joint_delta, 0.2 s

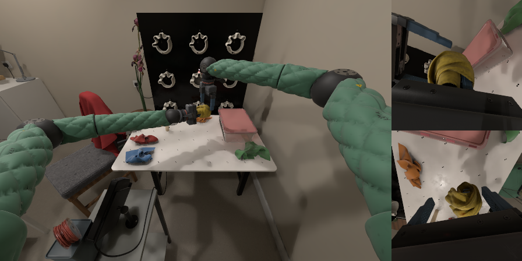R joints 98 22 -96 75 -82 89 116, 925 -35 259, 0 0 -100, -89 -46 1, 108. L joints 80 39 -94 97 -139 -6 -38, 895 -31 221, 45 -89 -8, -23 -3 -97, 9. Torso joints 644. Base. Head 2 36. Camera 154 4 637, 80 3 -60, 4 -100 0

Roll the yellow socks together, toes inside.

R505491504507503504516500 L496500507501483504477501 E500500
